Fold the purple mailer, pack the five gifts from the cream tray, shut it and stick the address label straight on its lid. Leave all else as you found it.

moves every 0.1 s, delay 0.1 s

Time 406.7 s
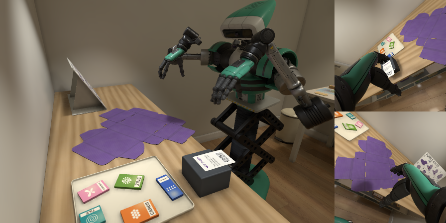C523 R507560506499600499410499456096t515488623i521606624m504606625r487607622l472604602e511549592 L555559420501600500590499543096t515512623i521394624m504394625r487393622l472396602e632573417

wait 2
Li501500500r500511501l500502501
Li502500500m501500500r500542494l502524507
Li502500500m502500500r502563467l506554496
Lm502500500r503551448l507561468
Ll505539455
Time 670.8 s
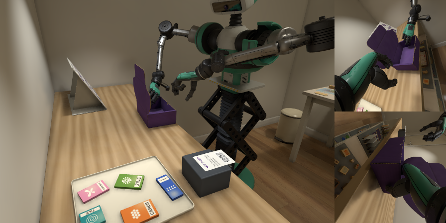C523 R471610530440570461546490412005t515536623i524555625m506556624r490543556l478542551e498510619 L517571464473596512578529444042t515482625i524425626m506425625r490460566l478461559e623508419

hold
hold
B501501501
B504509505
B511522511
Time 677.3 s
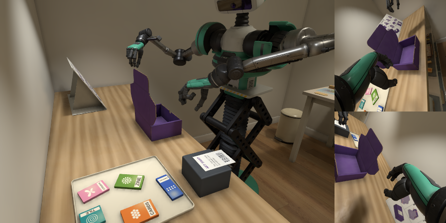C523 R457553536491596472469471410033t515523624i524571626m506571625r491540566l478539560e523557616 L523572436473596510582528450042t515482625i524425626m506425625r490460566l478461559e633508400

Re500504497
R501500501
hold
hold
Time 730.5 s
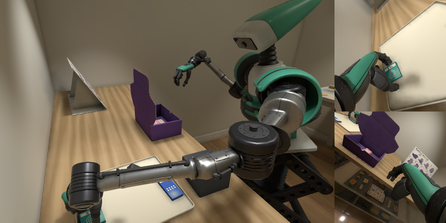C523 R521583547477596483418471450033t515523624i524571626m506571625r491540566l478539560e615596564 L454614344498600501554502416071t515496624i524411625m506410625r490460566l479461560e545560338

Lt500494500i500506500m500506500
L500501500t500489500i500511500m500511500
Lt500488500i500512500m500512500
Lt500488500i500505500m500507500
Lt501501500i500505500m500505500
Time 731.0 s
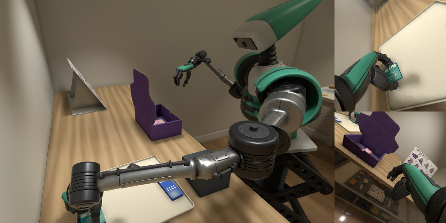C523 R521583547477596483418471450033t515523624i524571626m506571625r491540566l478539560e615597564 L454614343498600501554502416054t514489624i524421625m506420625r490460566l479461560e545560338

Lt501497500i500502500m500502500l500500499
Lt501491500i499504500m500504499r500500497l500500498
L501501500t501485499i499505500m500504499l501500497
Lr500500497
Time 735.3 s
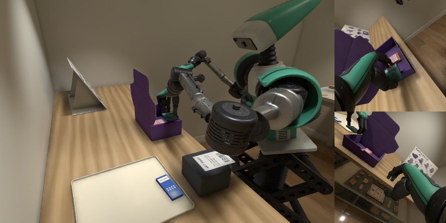C523 R521583547477596483418471450033t515523624i524571626m506571625r491540566l478539560e615596564 L500590459499600501545501411051t515488624i524422626m506422625r490457556l478458551e530551355

L472505544500500501500e476501544
L476511535e483504536
L481518525e490508525
L487526512501500501500e496512511
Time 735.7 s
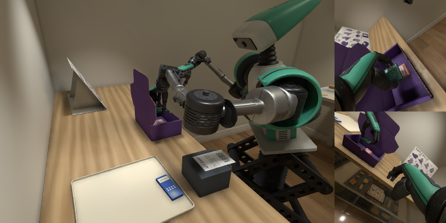C523 R521583547477596483418471450033t515523624i524571626m506571625r491540566l478539560e615596564 L491593474499600500545501411051t515488624i524422626m506422625r490457556l478458551e522553371

L492531502e499514503
L495530497e501513498
L497524498
L499518499
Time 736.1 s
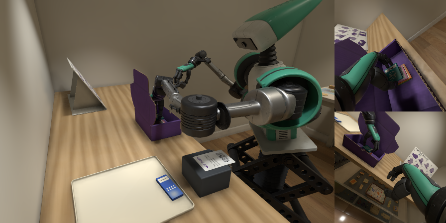C523 R521583547477596483418471450033t515523624i524571626m506571625r491540566l478539560e615596564 L488605475499600501545502411051t515488624i524422626m506422625r490457556l478458551e522558372

L500514499
L500507499
hold
hold
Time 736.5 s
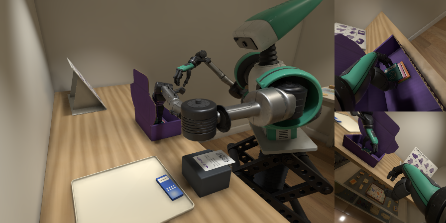C523 R521583547476596483418471450033t515523624i524571626m506571625r491540566l478539560e615596564 L488609476498600502545502411051t515488624i524422626m506422625r490457556l478458551e522559372

Lt500489499i500505499m500505499
Lt500496500i500502500m500502500
L500504499t500501500i500499500m500499500
Lt500501500i500499500m500499500
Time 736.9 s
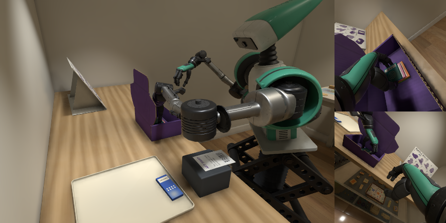C523 R521583547477596483418471450033t515523624i524571626m506571625r491540566l478539560e615596564 L488610475498600501545502411053t514489624i524422626m506421626r490457556l478458551e522559372

Lt500502500i500498500m500498500
Lt500502500i500498500m500498500
Lt500505500i500493500m500493500r500501501l500501501
Lt500510500i500488500m500489500r500501502
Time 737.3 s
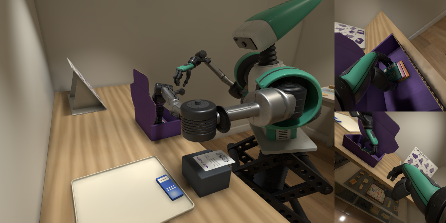C523 R521583547477596483418471450033t515523624i524571626m506571625r491540566l478539560e615596564 L488610475498600501545502411059t514492624i524418626m506418625r490457556l478459551e522560372

Lt501512500i499486500m500486500r500502506l501502505
Lt501507500r500501504l501501504
Lr500503504
Lr500502503l500500502
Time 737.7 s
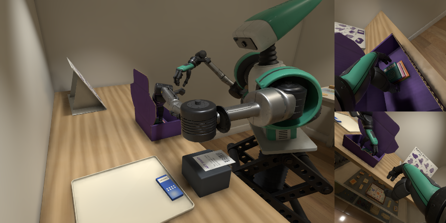C523 R521583547477596483418471450033t515523624i524571626m506571625r491540566l478539560e615596564 L488610475499600501545502411083t515503624i523405626m506404626r490460561l479460555e522560371

Lr500501503
L500498500l500500502
L500496500r500500502l500500502
L500489500r500499502
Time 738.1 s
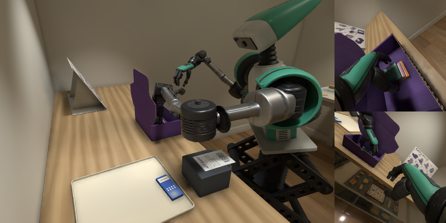C523 R521583547477596483418471450033t515523624i524571626m506571625r491540566l478539560e615596564 L488609475498600501545502411083t515502624i523404626m506404625r490461564l478461558e522559371

L501480500l500500502
L503468501
L505461500
L511465491e503483490
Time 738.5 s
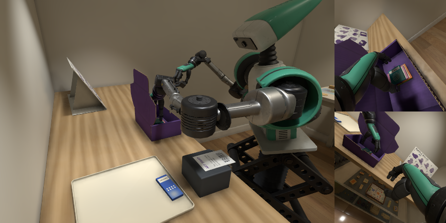C523 R521583547477596483418471450033t515523624i524571626m506571625r491540566l478539560e615596564 L489597475498600501545502411083t515502624i523404626m506404625r490460566l478461559e522555371

L517475478e509486477
L522485466
L525492458
L527497455500500499500
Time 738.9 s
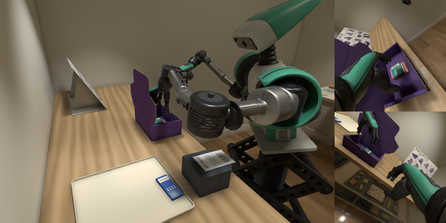C523 R521583547477596483418471450033t515523624i524571626m506571625r491540566l478539560e615596564 L498590462498600501545502411083t515502624i523404626m506404625r490460566l478461560e529551358

L527498455
L526497455
L525497455
L522498454499499499500
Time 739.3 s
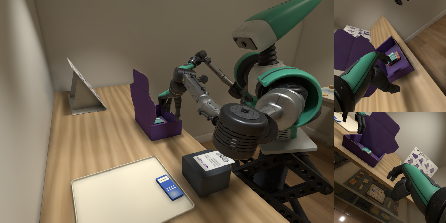C523 R521583547477596483418471450033t515523624i524571626m506571625r491540566l478539560e615596564 L509588443498600502545503411083t515502624i523404626m506404625r490460566l478461560e544552339

L517499452
L509500451500499499500
L501500450500499499500
L497502449499498499500
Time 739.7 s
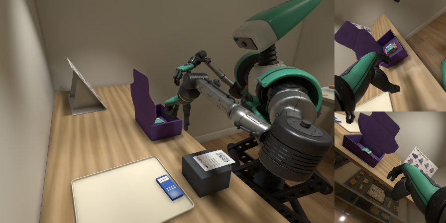C523 R521583547477596483418471450033t515523624i524571626m506571625r491540566l478539560e615596564 L513588419498600502547503412083t515502624i523404626m506404625r490460566l478461560e565553327

L494503448
L492504448499498500500
L491506448499497500500e536502493
L489508449499497500500e530504496
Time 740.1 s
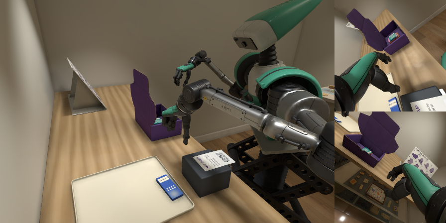C523 R521583547477596483418471450033t515523624i524571626m506571625r491540566l478539560e615597564 L511590400498600501550502413083t515502624i523404626m506404625r490460566l478461560e583553322

L488510451500497500500
L489515454499497499500
L491519458499497499500
L492524463499498500500
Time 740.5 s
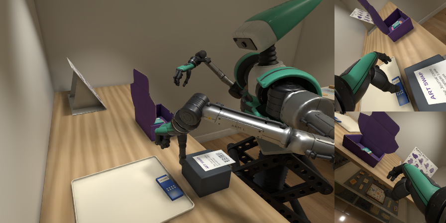C523 R521583547477596483418471450033t515523624i524571626m506571625r491540566l478539560e615597564 L506596380499600502553502415083t515502624i523404626m506404625r490460566l478461560e592553322

L493525468
L496516480
hold
L500500500
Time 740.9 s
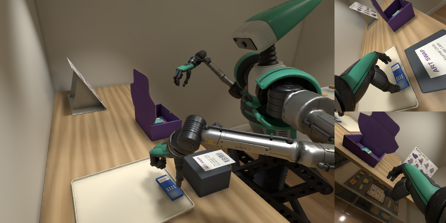C523 R521583547477596483418471450033t515523624i524571626m506571625r491540566l478539560e615597564 L504603372498600501554502416083t515502624i523404626m506404625r490460566l478461560e594553322

hold
hold
Lt500504500i500494498m500498499r500500501
Lt499515496i499483493m499488496r499499514l501502506
Lt499525490i498477489m499481493r497477541l499494530
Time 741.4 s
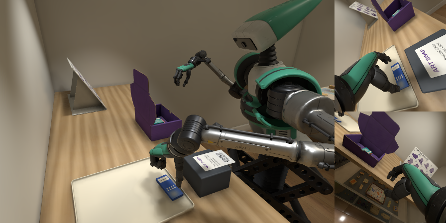C523 R521583547477596483418471450033t515523624i524571626m506571625r491540566l478539560e615597564 L504603372498600501554502416093t515508624i523398623m506400624r490460569l479461561e594553322

Lt501528484i498473484m498475488r496435545l495460545
Lt500520486m498477487r497412521l489422523
Lt499509492m499484490r500432498l491422494
Lt500503496l497456483
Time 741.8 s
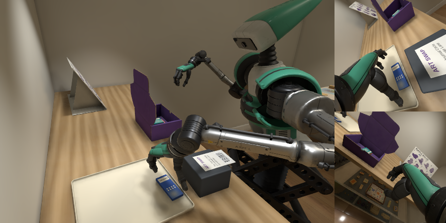C523 R521583547477596483418471450033t515523624i524571626m506571625r491540566l478539560e615597564 L504603372498600501554502416096t515535609i521372609m504374612r486387613l470405604e594553322

Li500499499m500498498r501491495l501487489
Lt501497502i500503503m500504503r500503503l503503503
L501502500t500491507i500509507m500510508r500510508l503509508
L501504500t500488509i500512510m500512510r500513510l502509509
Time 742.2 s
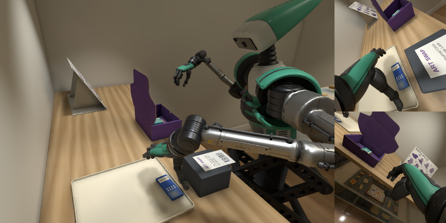C523 R521583547477596483418471450033t515523624i524571626m506571625r491540566l478539560e615597564 L504603372498600501554502416096t515533609i521374610m504374612r487374609l471383592e594553322

L500506500t500489508i500512509m500512509r500513509l501504504
L500506500t500492505i500511507r500506504l500504503
L501506501i500506504m500506504r500505503
L501506501t500496502i500504502m500504502
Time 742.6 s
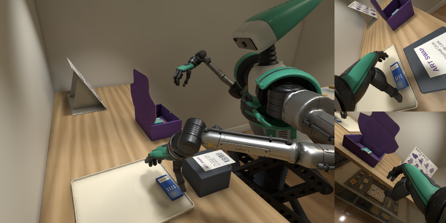C523 R521583547477596483418471450033t515523624i524571626m506571625r491540566l478539560e615597564 L504606372498600501554502416096t515521618i521388620m504386621r487386617l473392600e594553322

L501505500t500497502i500499500m500501500
L500505500t500496501i500506502m500505501
L500506500501500500500t500505498i500501501m500501501
L500507500t500499501m500499500
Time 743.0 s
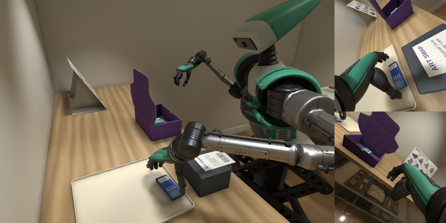C523 R521583547477596483418471450033t515523624i524571626m506571625r491540566l478539560e615597564 L504608372498600501554502416096t515517620i521391622m504390622r487388619l473394601e594553322

L501509500t500487504i500505502m500501500
L501512500t500497501i500499499m500499500
L500512500t500501500i500498499l499498498
L500510500m500499500
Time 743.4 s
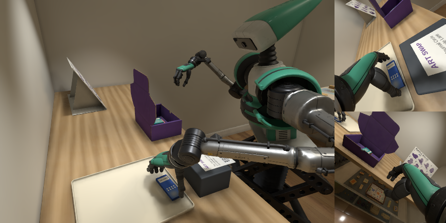C523 R521583547477596483418471450033t515523624i524571626m506571625r491540566l478539560e615597564 L504613372499600502554503416096t515513621i521392622m504389623r487388619l473394601e593553322

hold
hold
Ll500498498
L500500500
Lt500497502i500503502m500503502r500503502l499503502
